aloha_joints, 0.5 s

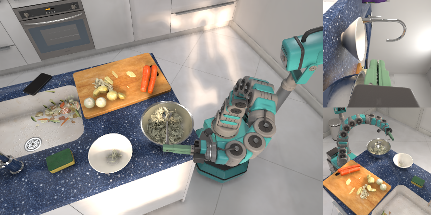R joints -55 4 -3 21 -82 28 13, 574 254 999, 89 -45 -3, -2 -10 99, 1. Torso joints 210. Camera 711 583 1695, -21 -57 -79, -94 35 0
[-0.968, 0.075, -0.061, 0.369, -1.437, 0.480, 0.230, 0.02, 0.210]

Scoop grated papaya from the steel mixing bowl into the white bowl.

[-0.938, 0.146, -0.062, 0.250, -1.387, 0.548, 0.460, 0.00, 0.210]
